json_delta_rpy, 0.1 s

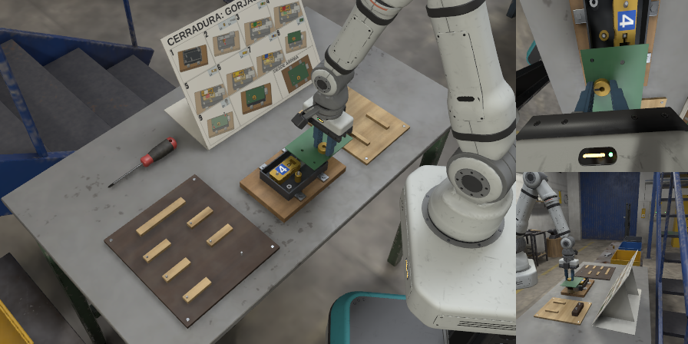R 345 -195 86, -1 0 -100, 77 -64 -1, 26. Base. Camera 415 720 1124, 6 -62 -78, -100 -9 0

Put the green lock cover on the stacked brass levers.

{"arm": {"position": {"x": 14.9, "y": 13.5, "z": -3.5}, "grip": 0.00}}
